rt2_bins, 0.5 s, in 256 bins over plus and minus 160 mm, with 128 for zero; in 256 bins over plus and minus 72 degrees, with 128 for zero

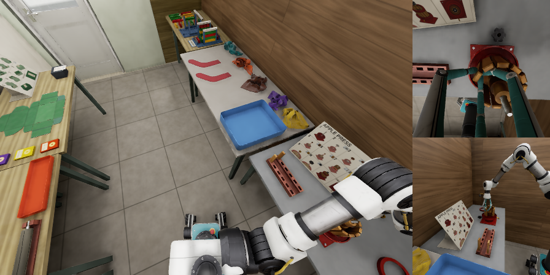R 170 -742 157, 0 0 -100, -99 14 0, 5, tips 0 -17 199, 2 2 198, -7 2 198. Base. Camera 116 -14 1047, 52 -1 -85, -3 -100 -1

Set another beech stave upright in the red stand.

0 128 128 129 128 128 128 255 128 117 132 133 137 132 123 136 132 128 128 128
